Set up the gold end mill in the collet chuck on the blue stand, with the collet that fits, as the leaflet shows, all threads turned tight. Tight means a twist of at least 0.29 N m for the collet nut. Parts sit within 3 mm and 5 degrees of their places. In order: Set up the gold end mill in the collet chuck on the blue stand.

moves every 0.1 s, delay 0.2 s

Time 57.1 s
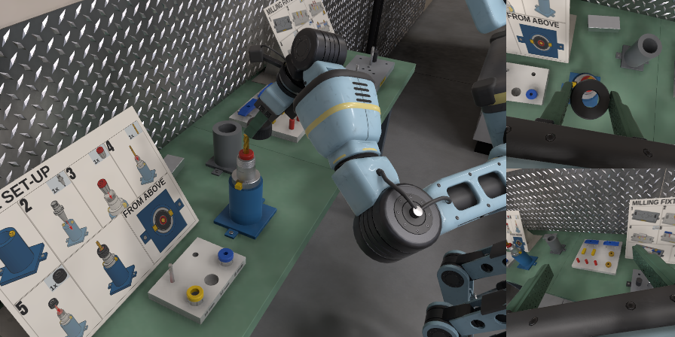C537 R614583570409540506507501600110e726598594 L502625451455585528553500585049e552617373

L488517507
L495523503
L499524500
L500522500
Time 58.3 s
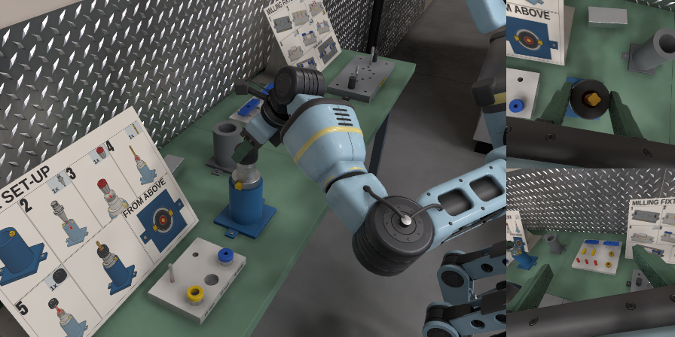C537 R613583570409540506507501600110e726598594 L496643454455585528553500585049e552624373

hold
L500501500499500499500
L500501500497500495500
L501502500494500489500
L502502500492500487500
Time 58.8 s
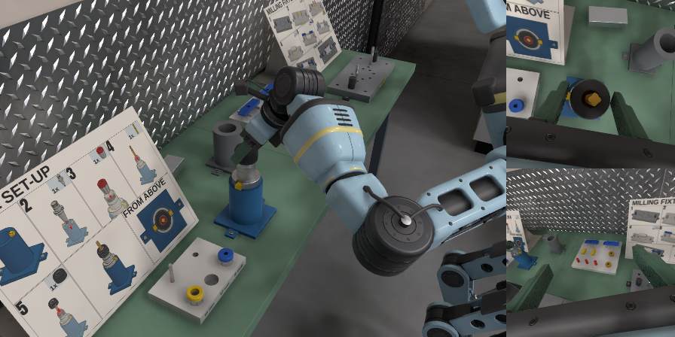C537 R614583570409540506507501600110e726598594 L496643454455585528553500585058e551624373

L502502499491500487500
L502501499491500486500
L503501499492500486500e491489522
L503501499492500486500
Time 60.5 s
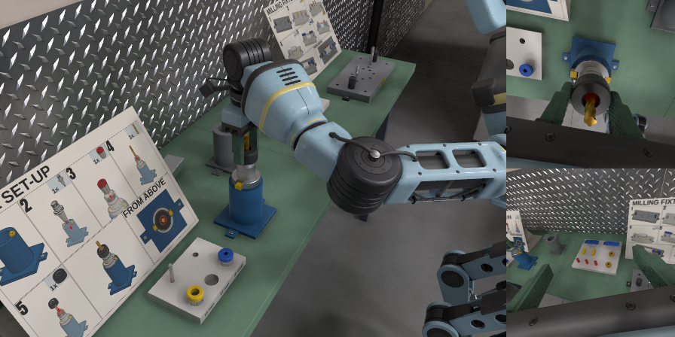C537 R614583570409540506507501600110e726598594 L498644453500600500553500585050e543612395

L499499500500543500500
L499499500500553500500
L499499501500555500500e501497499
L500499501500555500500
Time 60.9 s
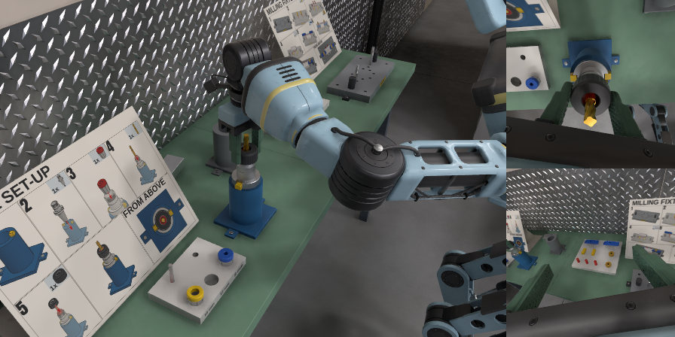C537 R614583570409540506507501600110e726598594 L497644453500600500578500563049e544610394

L500499501500554500500
L500499501500555500500
L500499501500555500500
L500499501500555500500
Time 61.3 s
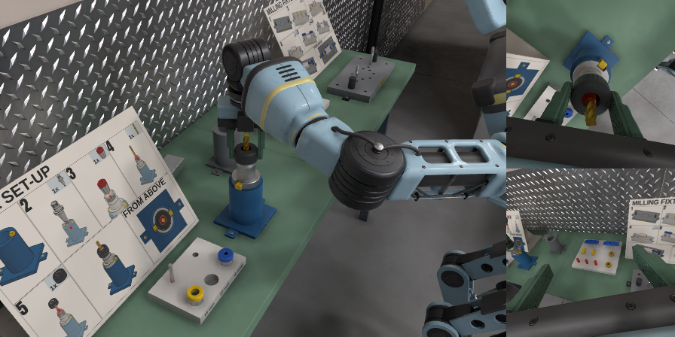C537 R613583570409540506507501600110e726598594 L497644453500600500599500486049e544609394

L501499501500554500500
L501499501500555500500
L501499500500555500500
L501499500500554500500e500498500
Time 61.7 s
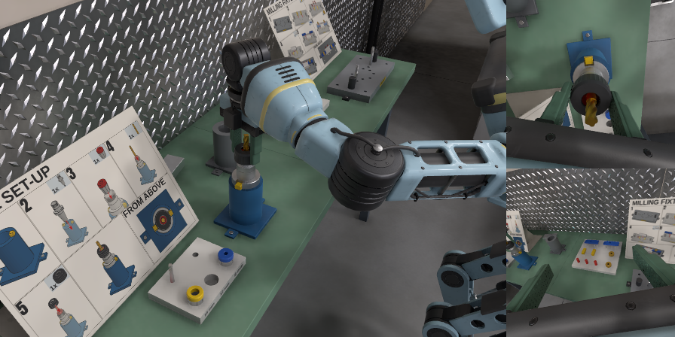C537 R613583570409540506507501600110e726598594 L497644453500600500558500418049e544610394

L501499500499554500500
L501499500500555500500
L501499500500552500500
L501499499500537500500
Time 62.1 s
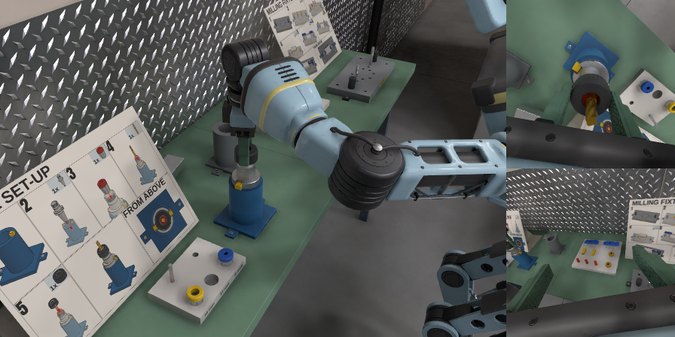C537 R613583570409540506507501600110e726598594 L497644453500600500479500402049e544610394

L501499499500521501510
L501499499500509501508
hold
hold
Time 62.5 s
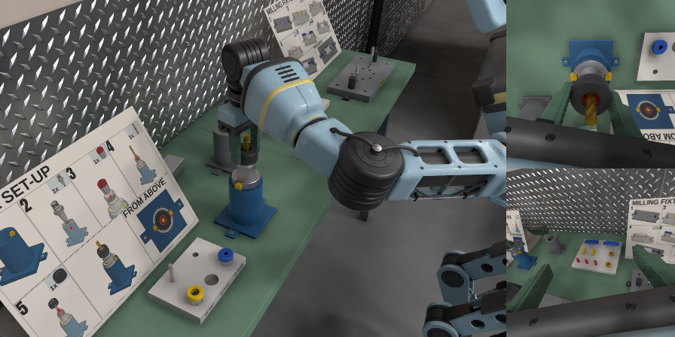C537 R613583571409540506507502600110e726598594 L497644453500600500430500428050e544610394

hold
hold
hold
L500500500500478500500
L500500500500456500500e500498500
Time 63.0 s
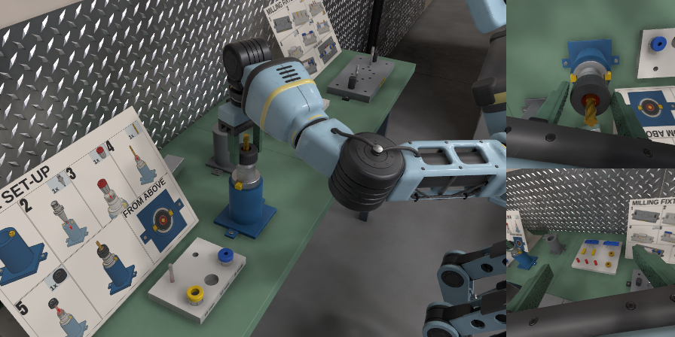C537 R613583570409540506507502600110e726598594 L497644453500600500429500430057e544610394

L500501500500448499500
L500500500500447500500
L500500500500447500500
L500500500500448500500
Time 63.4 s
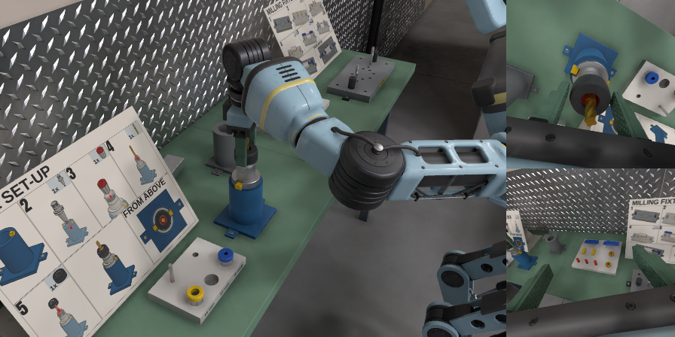C537 R614583570409540506507502600110e726598594 L497644453500600500483500402057e544610394

L500500500500447500500e500496500
L500500500501447500500
L500500500501447500500
L500500500500447500500
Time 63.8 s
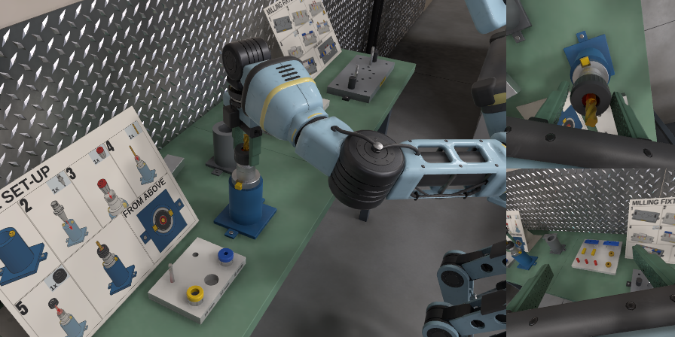C537 R613583570409540506507502600110e726598594 L497644453500600499558500419057e544609394

L500500500500447500500
L500500500500447500500
L500500500500447500500
L500500501500447500500
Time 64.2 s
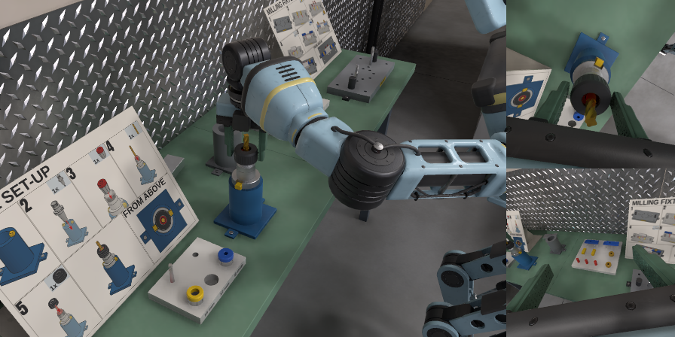C537 R614583570409540506507502600110e726598594 L497644453500600500599500485057e544609394

L500500500500447500500
L500500500500447500500e501497498
L500500500500447500500
L500500500500447500500
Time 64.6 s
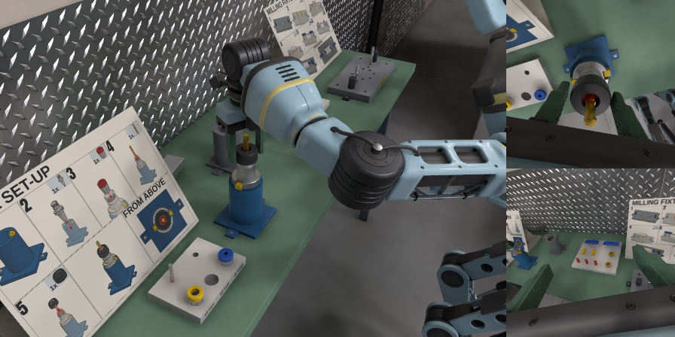C537 R614583570409540506507502600110e726598594 L497644453500600500580500560057e544610395

L500500500500447501500
L500500500500447501500
L500500500500447500500
L500500500500447500500
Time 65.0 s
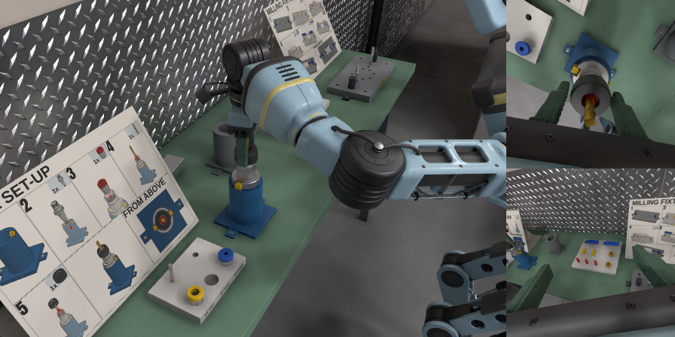C537 R613583570409540506507502600110e726598594 L497644453500600500513500599057e544609394

L500500500500447500500
L500500500501447500500e500497499
L500500500501447500500
L500500500500447500500
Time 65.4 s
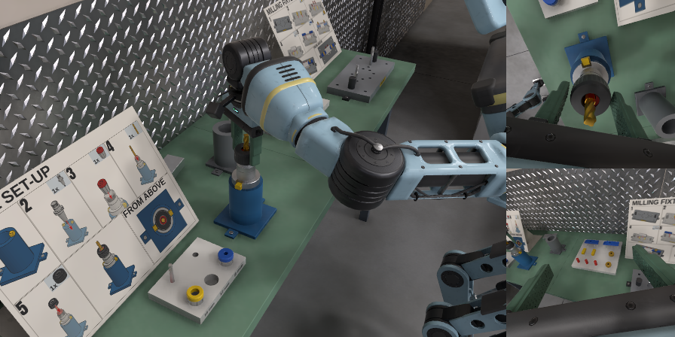C537 R614583570409540506507501600110e726598594 L497644453500600500438500578057e544609394

L500500500500448500500
L500500500500450500500
L500500500500463500500
L500500500500479500460
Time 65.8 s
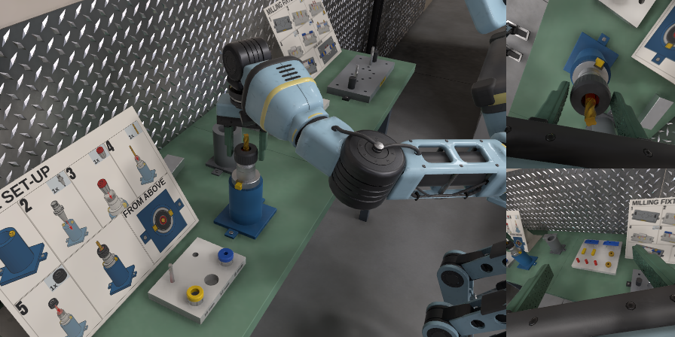C537 R613583570409540506507501600110e726598594 L497644453499600500401499511057e544609394

L500500500500490500460
L500500500500496500460
L500500500500499500490
L500500500500500500490
